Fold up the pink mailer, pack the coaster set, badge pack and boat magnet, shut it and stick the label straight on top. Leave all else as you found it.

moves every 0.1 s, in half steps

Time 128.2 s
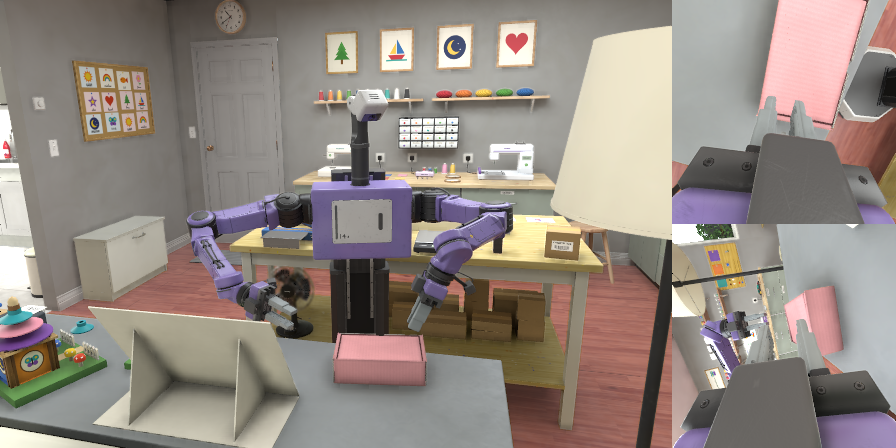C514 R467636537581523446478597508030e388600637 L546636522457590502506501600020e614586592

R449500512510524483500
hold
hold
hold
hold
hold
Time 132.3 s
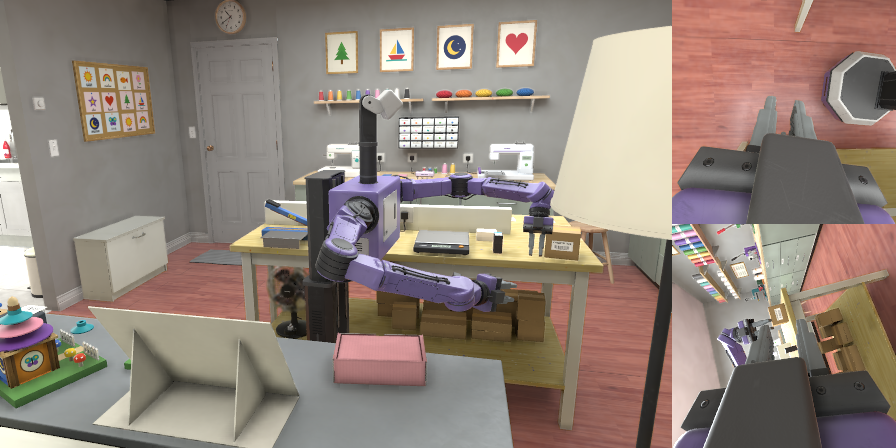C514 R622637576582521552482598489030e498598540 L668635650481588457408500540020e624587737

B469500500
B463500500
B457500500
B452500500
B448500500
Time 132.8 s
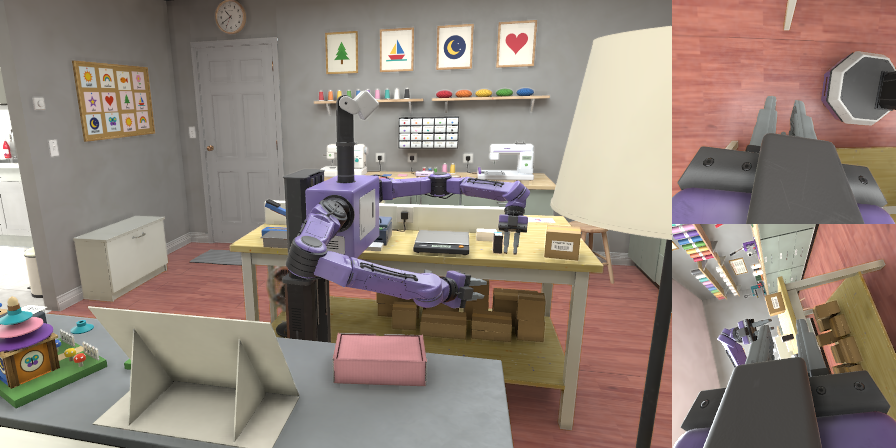C514 R601637583582521552482598489030e479598547 L647635658481588457408500540020e605587744

B444500500
B440500500
B436500500
B432500500
B430500500
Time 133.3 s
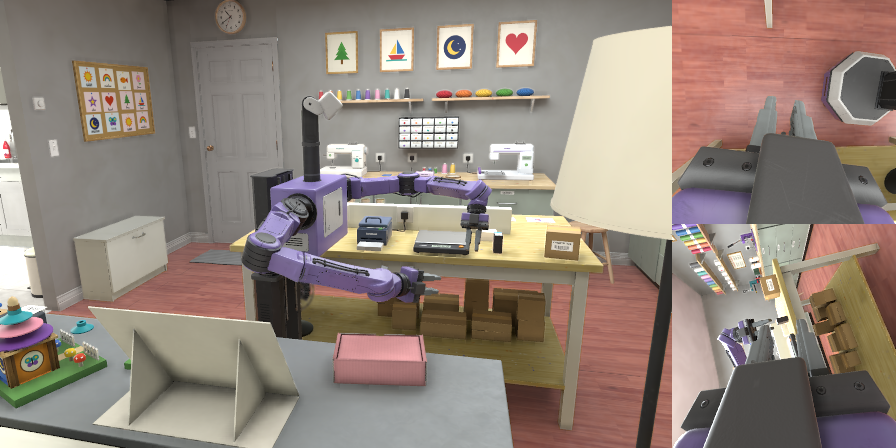C514 R569637595582521552482598489030e448598558 L616635669481588457408500540020e574587755

B428500500
B426500499
B425500499
B425500500
B425500500
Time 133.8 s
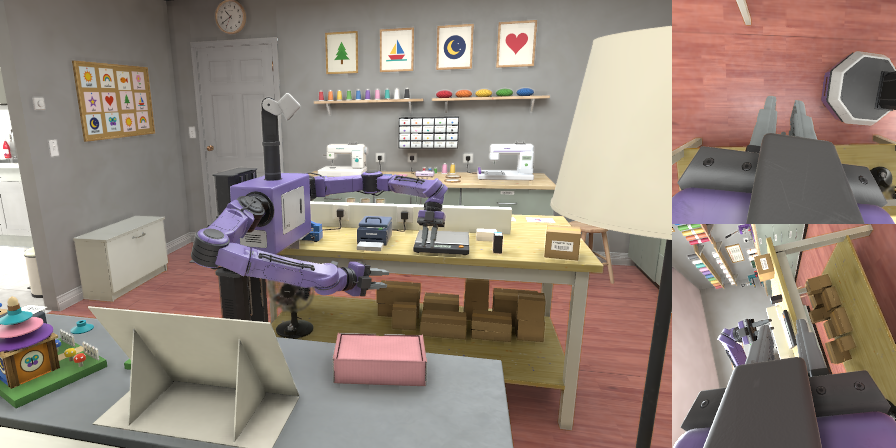C514 R532637608583521552482598489030e411598571 L578635683481588457408500540020e537587768

B425500500
B426500500
B427500500
B429500500
B432500500
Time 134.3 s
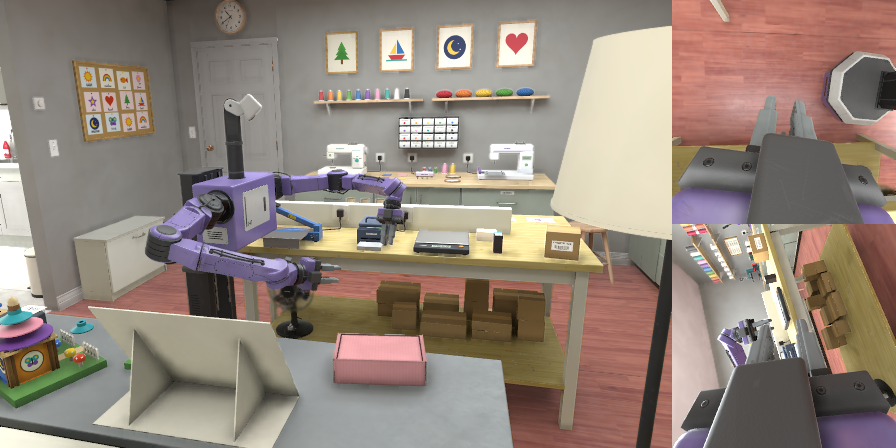C514 R495636621583521552482598489030e374598585 L542635696481588457408500540020e501587781

B436500500
B439500500
L503502499 B442500500
B446500499
B452500499
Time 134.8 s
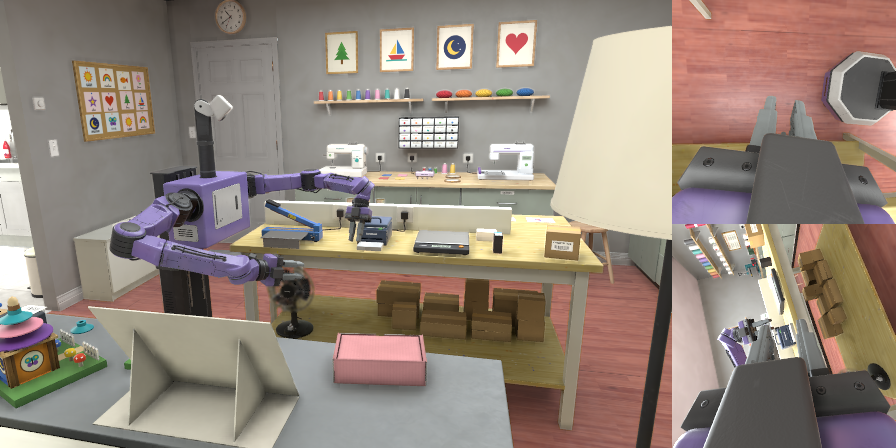C514 R466636632583521552482598489030e344598596 L512635706481588457408500540020e470587792

B457500500
B462500500
B467500500
B473500500
B479500500
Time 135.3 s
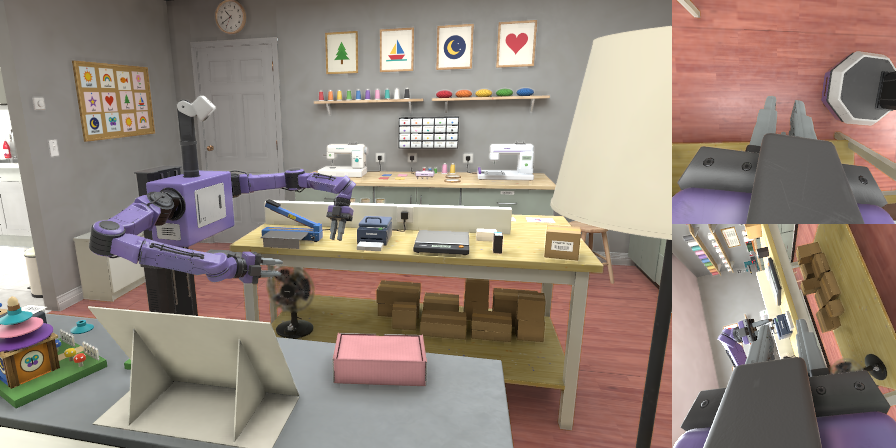C514 R449636638583521552482598489030e326598602 L495635712481588457408500540020e452587799

B485500500
B492500500
B497500499
B500500495
B501500488
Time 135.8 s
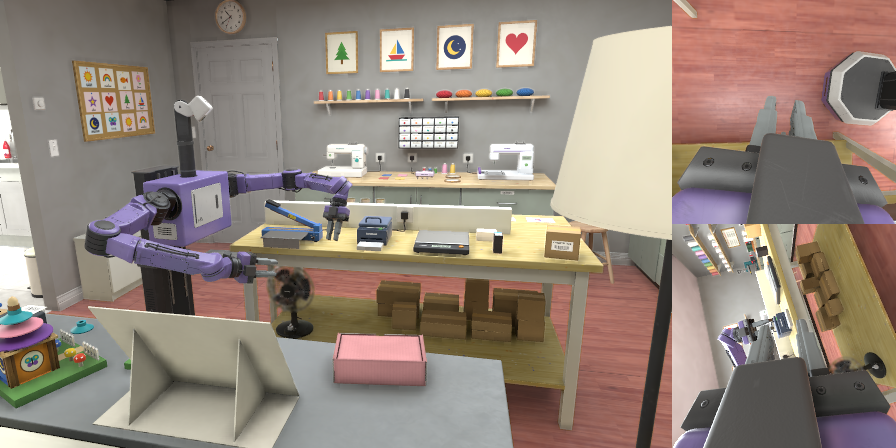C514 R446637638583521551482598489030e321598604 L493635712481588457409500541020e449587800

B501500480
R497500498 B500500472
L499498497500502500500 B499500465
B500500458
B500500452
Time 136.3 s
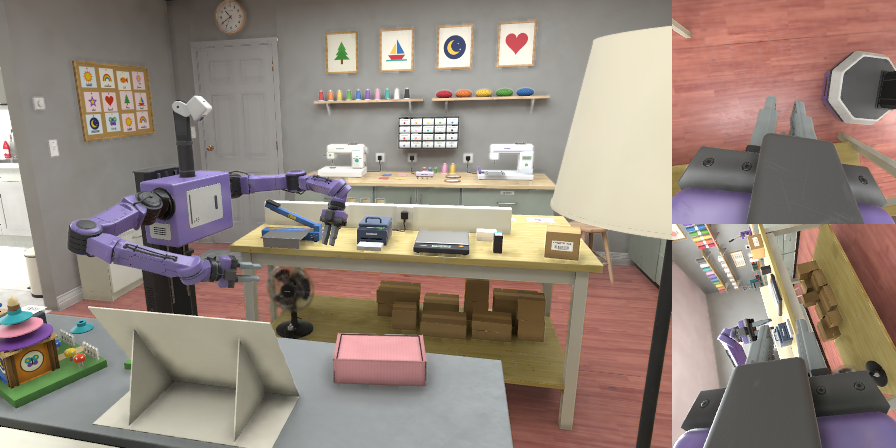C514 R432637625589521541481598491030e307597606 L488635693475588460415500553020e455587787

L499500497 B500500447
R498500499 B500500441
B500500436
B500500431
L498500499 B500500427
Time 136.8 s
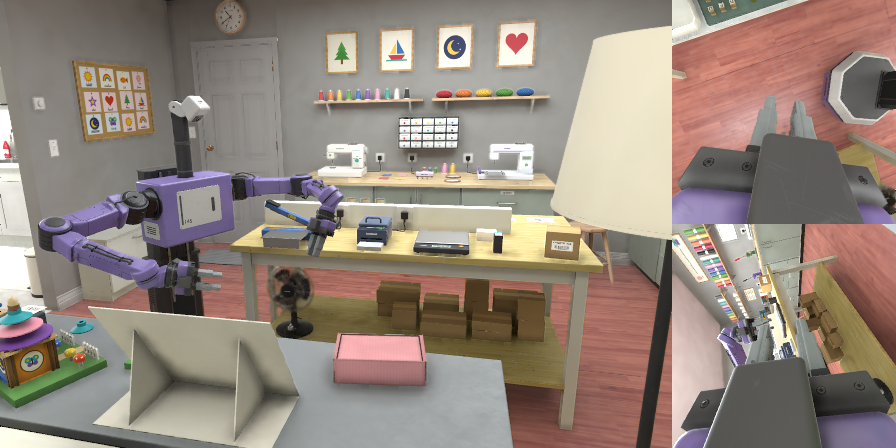C514 R403637607596521519479598496030e278597617 L474635660467588467429500571020e462587760

B500500423
R498500499 L498500499 B500500420
B500500417
B500500415
B500500414
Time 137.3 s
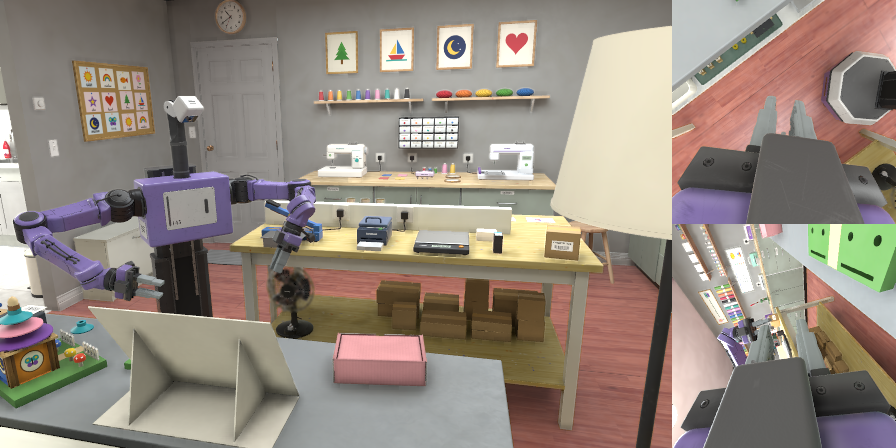C514 R361637593597521490479598502030e245597640 L443635623458588479454500589020e463587722

B500500414
B500500414
B500500415
B500500416
B500500418
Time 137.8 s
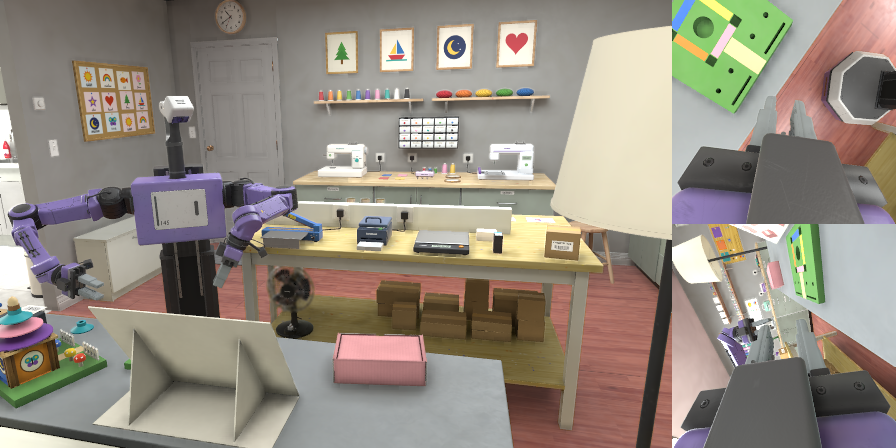C514 R315637594589521460481598509030e219597675 L402635596454588493484500599020e452587685

B500500420
B500500424
B500500428
B500500433
B500500437
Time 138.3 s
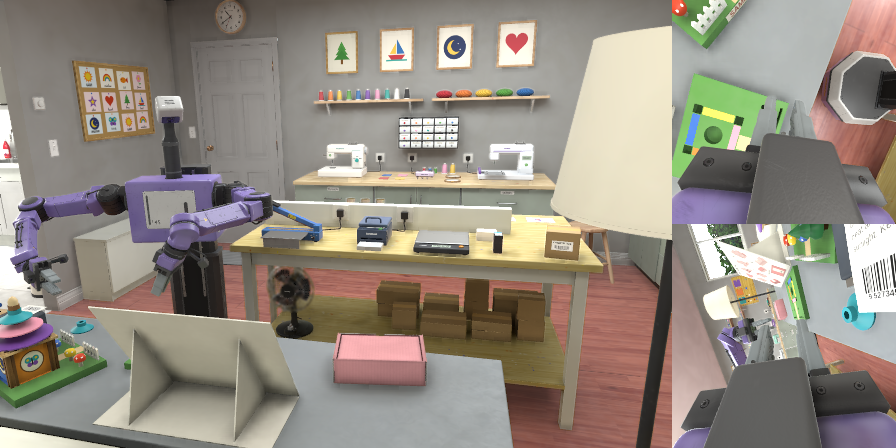C514 R277637606575521438484598513030e206597710 L362635584453588505511500599020e432587656

R503500499 B500500443
B500500449
L503500499 B500500455
B500500461
B500500468
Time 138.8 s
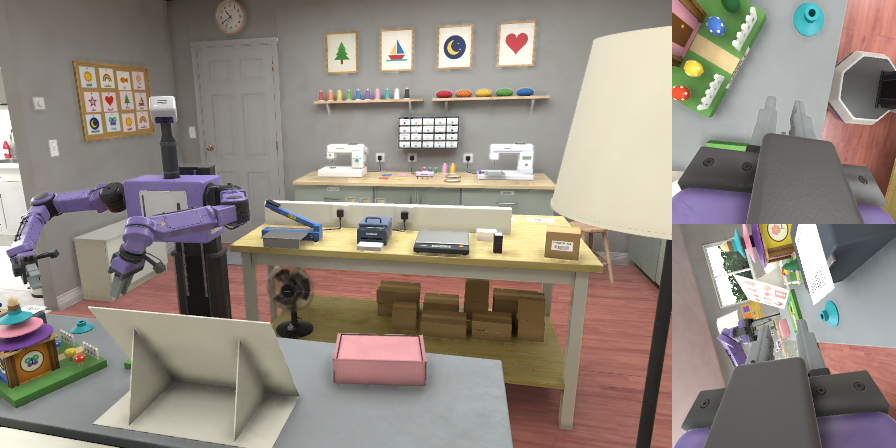C514 R255637618564521426486598516030e203597735 L335635583455588513528500596020e416587640

R503498499 B500500476
L503500499 B500500483
L504500500 B500500490
R503500499
hold
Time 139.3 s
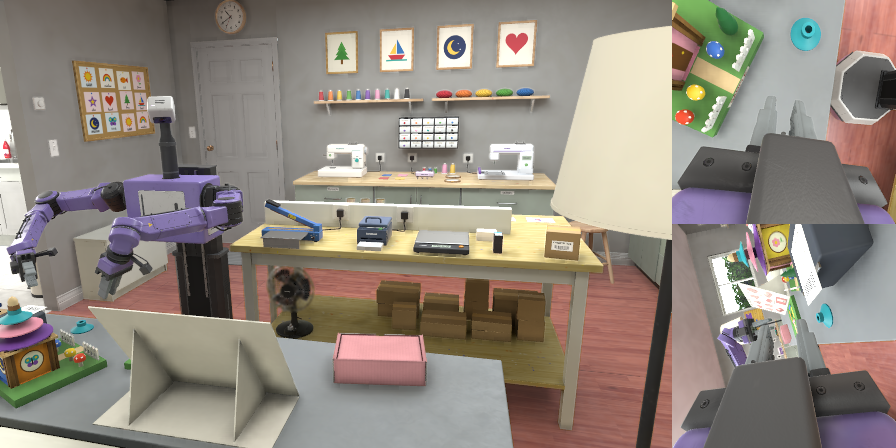C514 R250637622560521423487598517030e203597742 L328635583456588515532500595020e410587636

hold
hold
R500500500
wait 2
R502520489
R503542479
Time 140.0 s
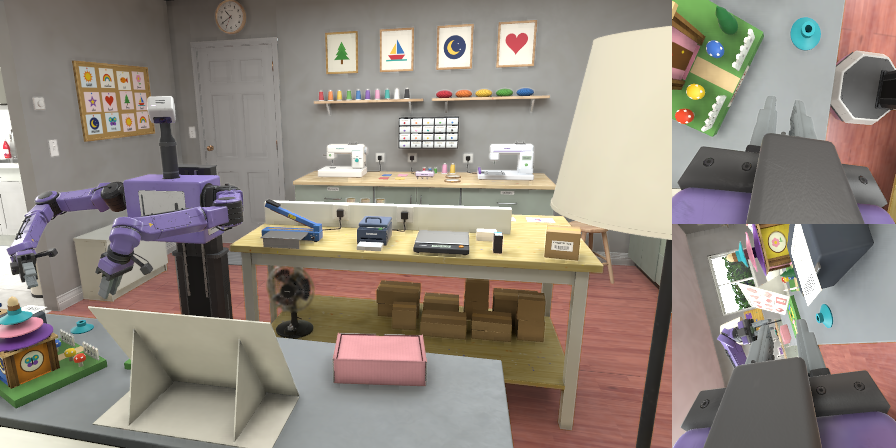C514 R250638621560521423487598517030e203598742 L329635583456588515532500595020e410587636

R506560471
R509566466497502498500
R521566457487502490500
R533564448478502482500
R540550444474502480500
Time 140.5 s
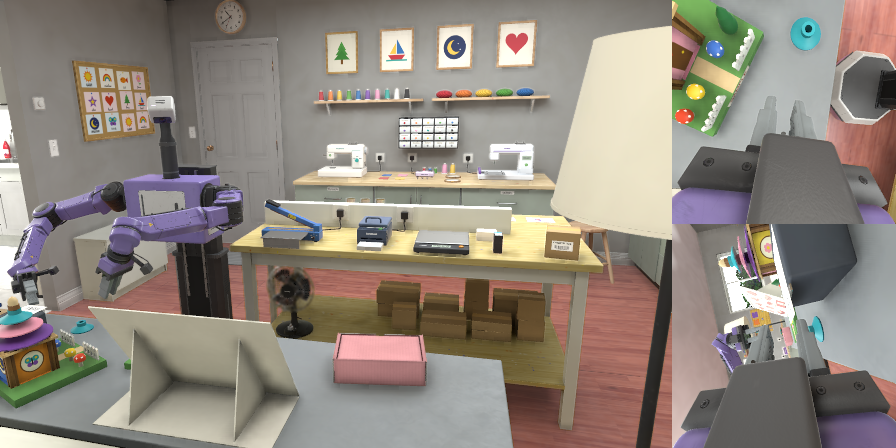C514 R254650613561512422492599510030e204608733 L329635583456588515532500595020e410587636

R538532448478502482500
R528516461485502489500
R518506478
hold
hold
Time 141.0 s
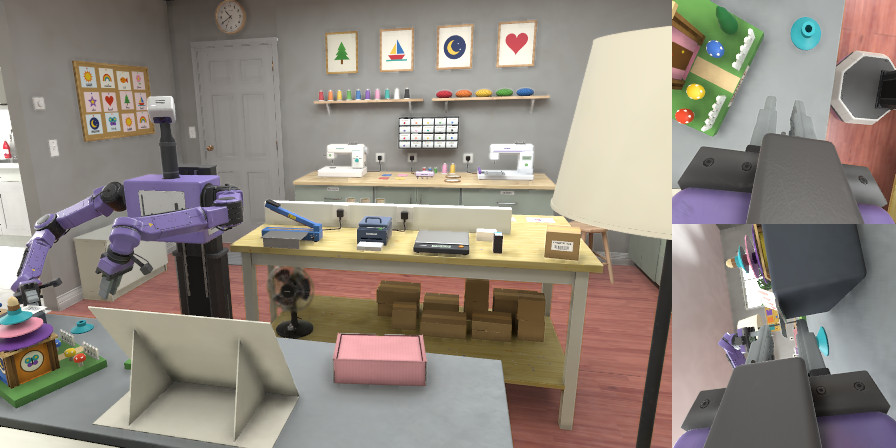C514 R258654607561502421499600502030e209619726 L329635583456588515532500595020e410587636

hold
R501500498500500500470
hold
hold
R500502500
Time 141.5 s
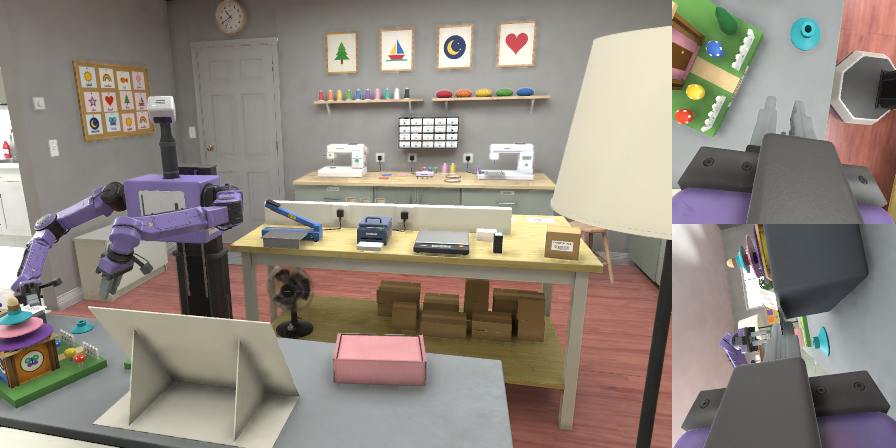C514 R258653607561502421499600501000e209619725 L329635583456588515532500595020e410587636

hold
hold
hold
R499488502
R500470504
R509438517502500501500
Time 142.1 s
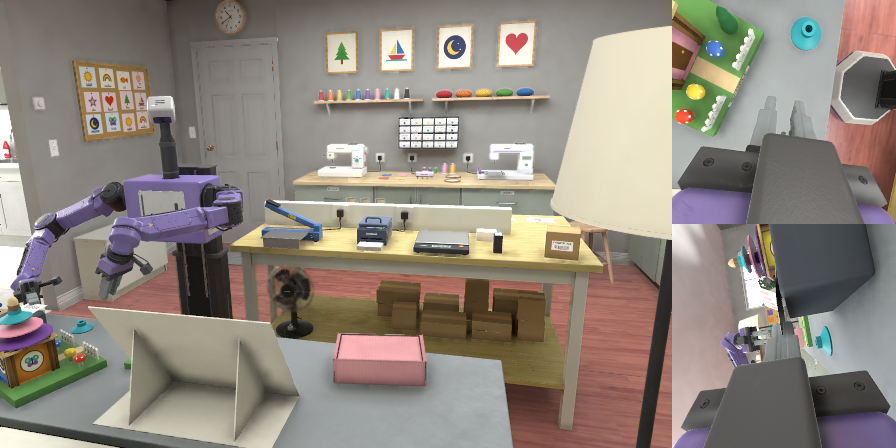C514 R258651607561502421499600502000e208618726 L329635583456588515532500595020e410587636

R519414534504500505500
R538406557504500505500
R556414575506500506500
R568426586507500504500
R571438588507498504500
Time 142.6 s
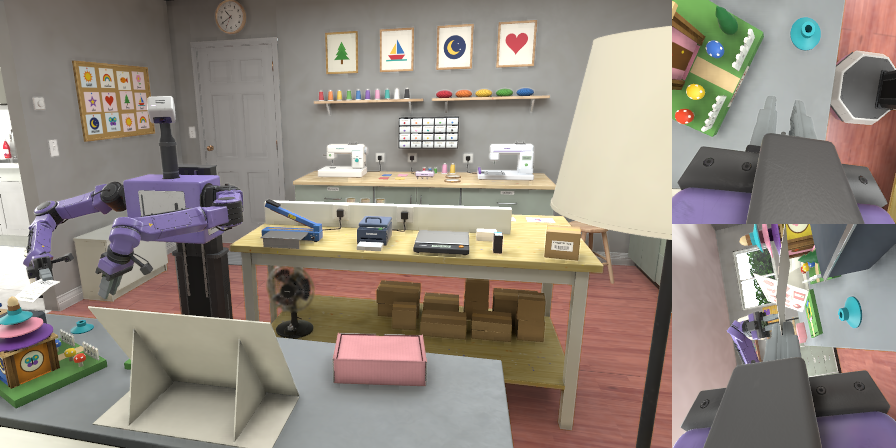C514 R267635619560507421496600505000e204607736 L329635583456588515532500595020e410587636

R555458569
hold
hold
R504498505
hold
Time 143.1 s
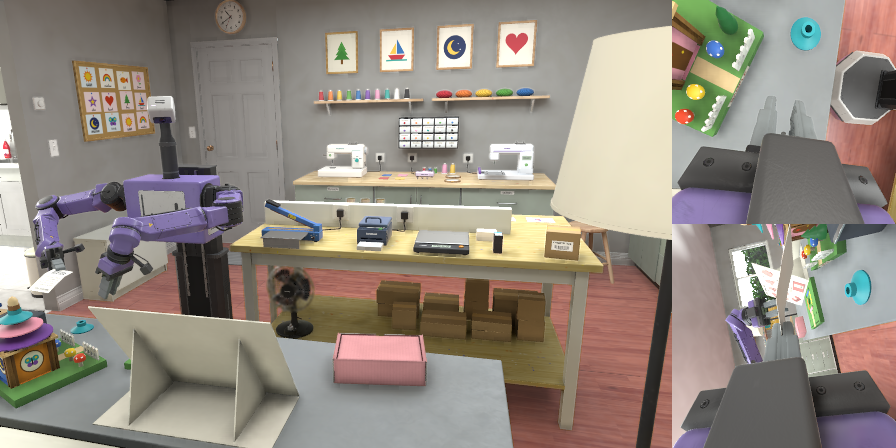C514 R272631626561509421495600507000e203602742 L329635583456588515532500595020e410587636

hold
hold
B500500503
B500500510
B500500518
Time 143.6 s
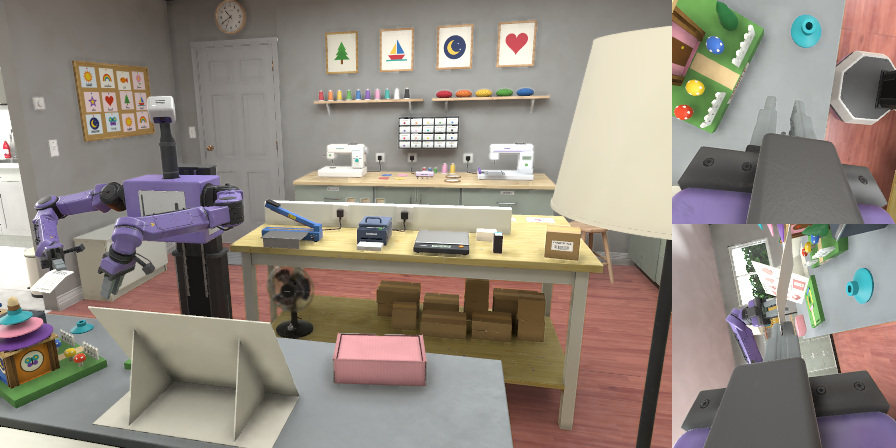C514 R274630625563508422495600507000e203602740 L331635583455588514530500595020e411587637

R503500499 B500500525
L503500499 B500500531
R503500499 L503500499 B500500538
R503500499 B500500545
B500500551
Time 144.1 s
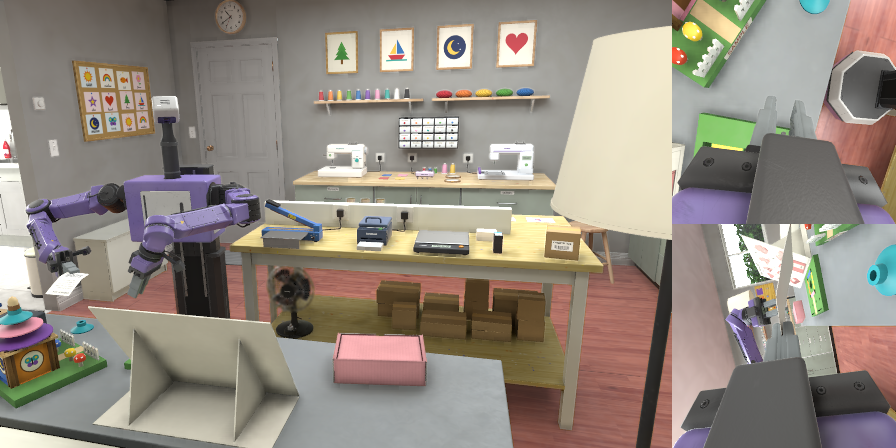C514 R290631617572508432494600506000e204603723 L353635583454588508517500599020e423587647

L503500502 B500500557
B500500562
B500500566
B500500570
B500500575
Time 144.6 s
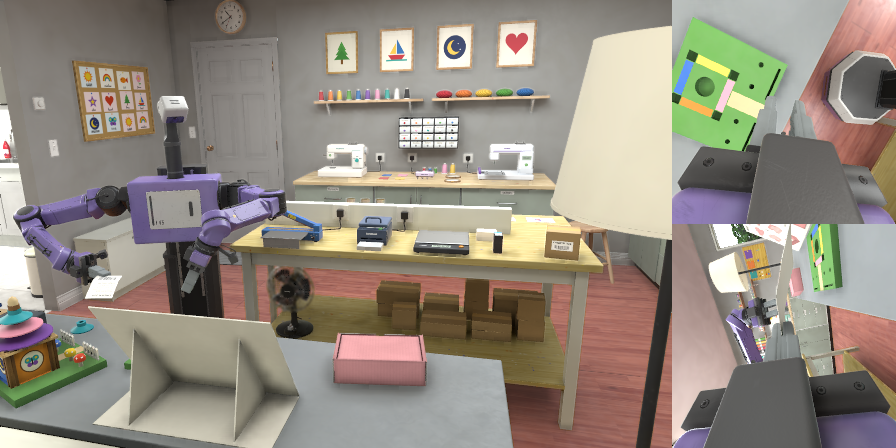C514 R321631609587508451493600504000e211603693 L390635591453588497493500600020e443587669

R503500499 L502500501 B500500579
B500500581
B500500583
B500500585
L500498500 B500500586
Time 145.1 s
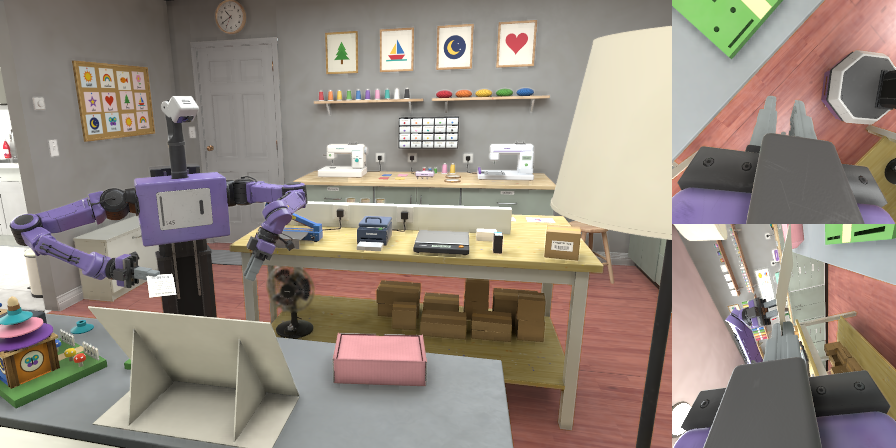C514 R362631610597508479492600502000e231603657 L432635613456588483463500593020e459587703

B500500586
B500500586
B500500586
B500500585
B500500582
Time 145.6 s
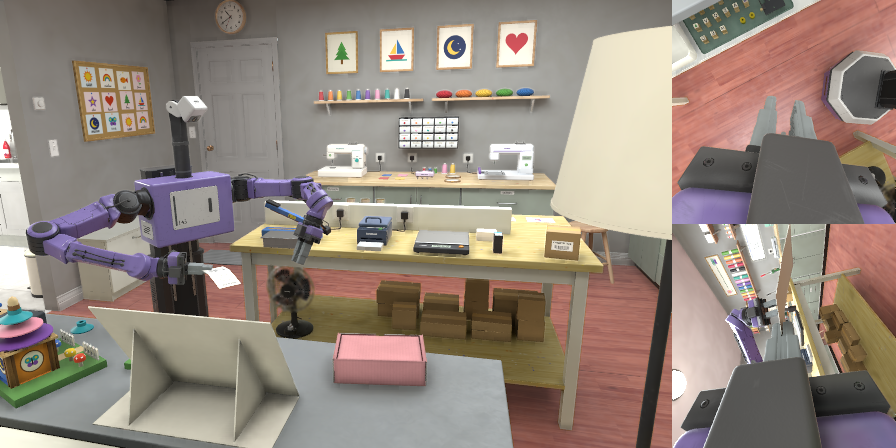C514 R401631623599508511492600499000e262603627 L467635649464588470436500577020e464587742

B500500579
B500500576
B500500573
B500500568
B500500563
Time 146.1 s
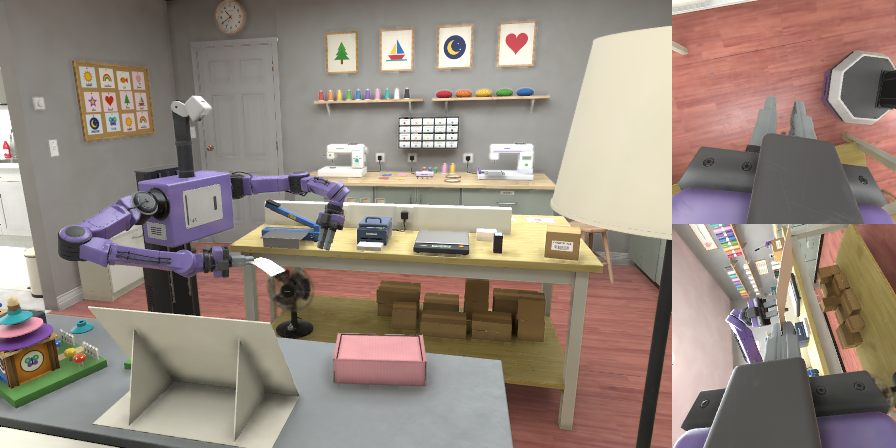C514 R429631644593509537492600497000e296603610 L486635686473588461418500557020e459587777

R498498499 B500500558
L498500499 B500500553
B500500547
R498500499 B500500540
L499500497 B500500533
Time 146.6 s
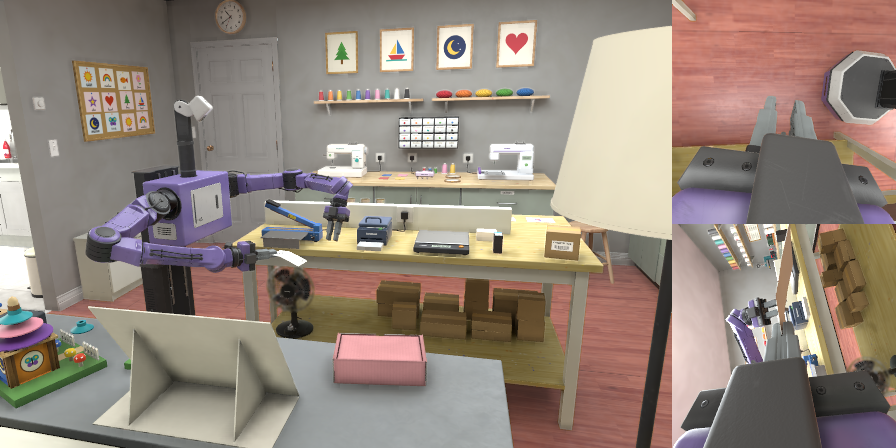C514 R445630661585508553493600496000e321603604 L493635713480588457409500541020e449587798

B500500527
B500500520
R498500499 B500500513
R497500498 L499500497
B503500501
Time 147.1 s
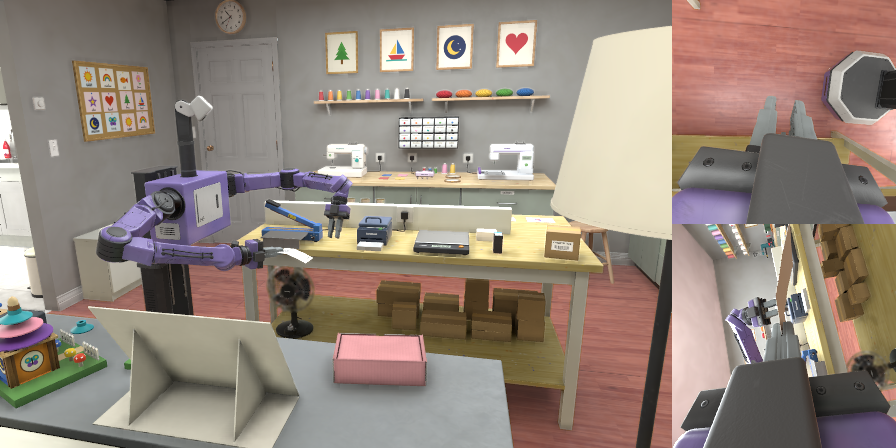C514 R448631667582509557493600495000e329603604 L494635721483588456407500537020e445587805

B509500499
B516500499
R505502499 B523500500
B530500500
B537500500
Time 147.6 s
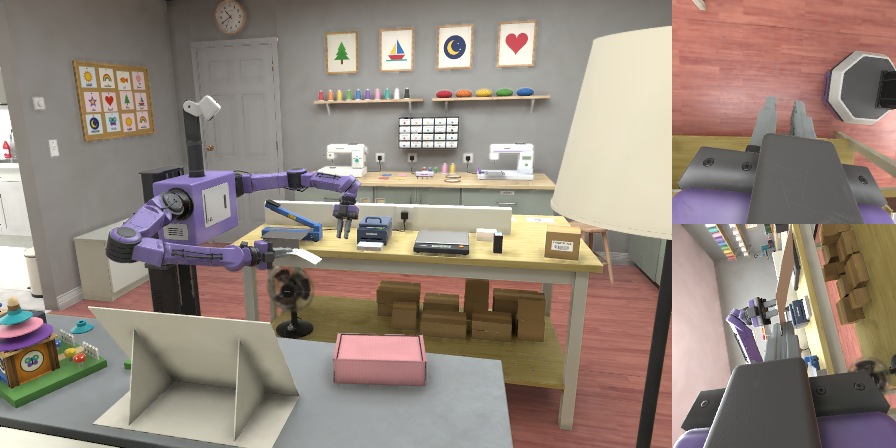C514 R459630663582508557493600495000e338602601 L505635717483588456407500537020e454587802

B543500500
B549500501
B554500501
B558500500
B562500500
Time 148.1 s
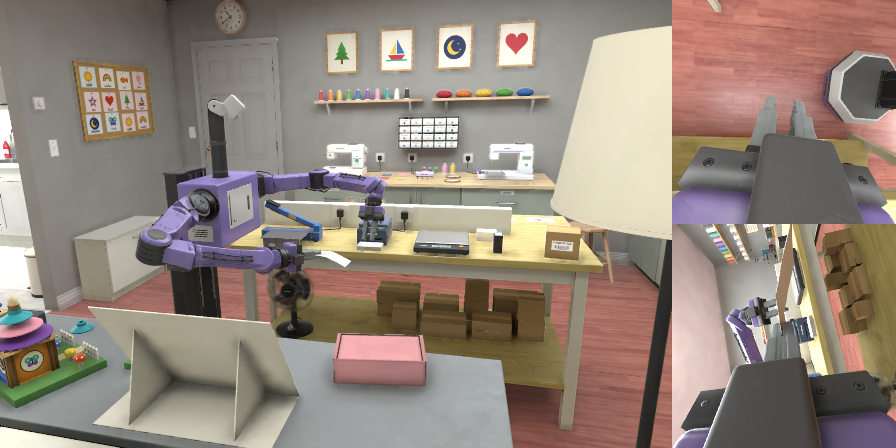C514 R486630655582508557493600495000e364602593 L532635709483588456407500537020e480587794

B566500500
B570500501
B572500501
B573500501
B574500500
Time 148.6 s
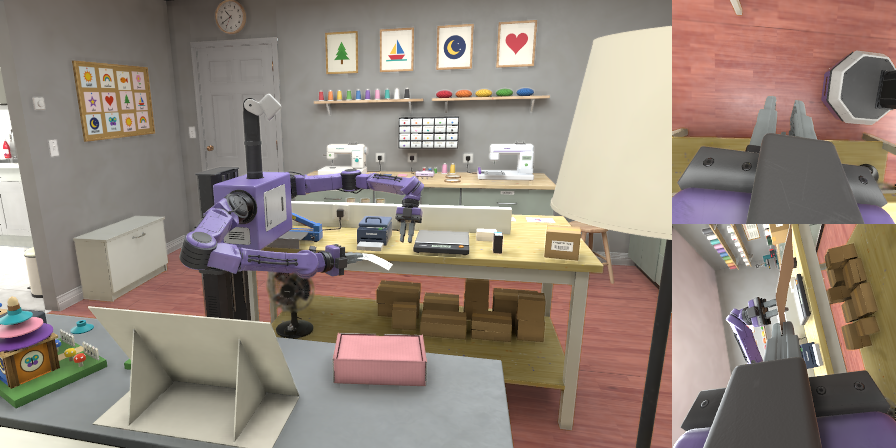C514 R522631644582509557493600495000e399602582 L568635699483588456407500536020e515587784

B575500500
B574500501
B573500501
B571500501
B568500500
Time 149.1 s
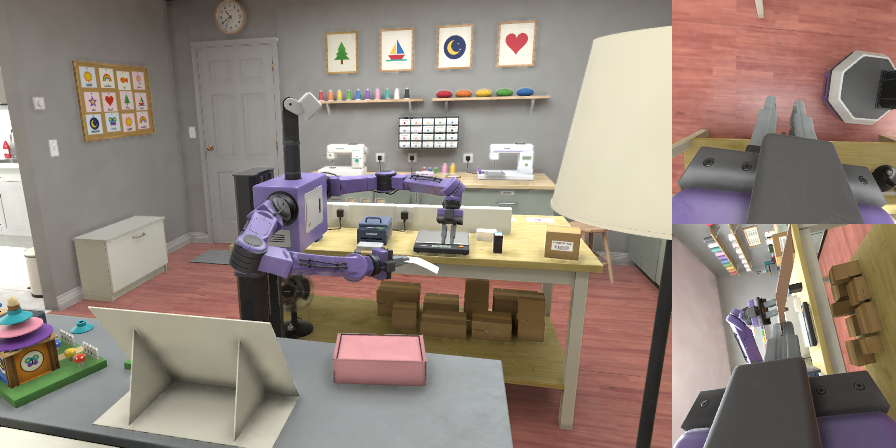C514 R560631633581509557493600495000e437602571 L605635688483588456407500536020e552587773

B565500500
B562500500
B558500501
B552500501
B547500500
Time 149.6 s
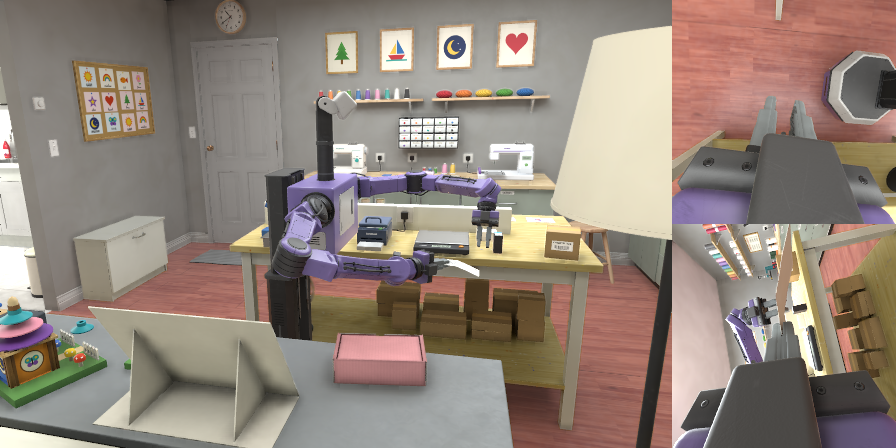C514 R589631625581509558493600495000e468602562 L635635679483588456407500536020e583587764

B541500500
B535500500
B528500500
B521500500
B514500500
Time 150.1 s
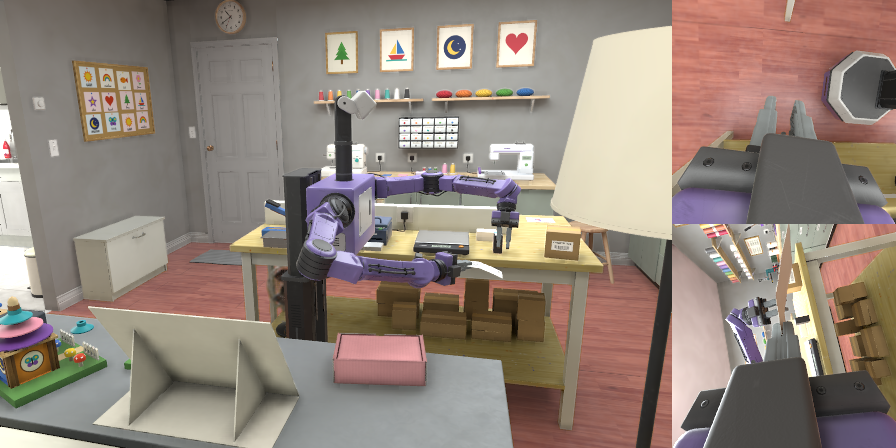C514 R604631620581509558493600495000e485602556 L650635674483588456407500536020e599587759

B508500500
B503500498
B500500493
B499500484
B499500475
